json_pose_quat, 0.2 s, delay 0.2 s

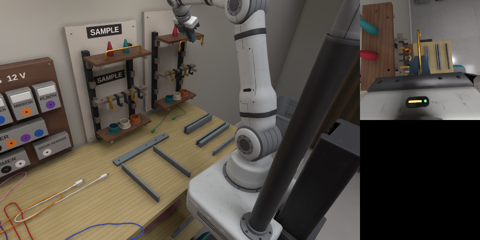R 603 -215 525, 6 -57 -82, -100 -8 -1, 6. Base. Camera -169 586 793, 59 -59 -55, -67 -74 8
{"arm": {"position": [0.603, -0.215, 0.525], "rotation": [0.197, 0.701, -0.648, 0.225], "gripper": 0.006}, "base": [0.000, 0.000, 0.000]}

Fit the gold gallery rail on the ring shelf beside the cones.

{"arm": {"position": [0.678, -0.264, 0.567], "rotation": [0.196, 0.700, -0.648, 0.229], "gripper": 0.000}}
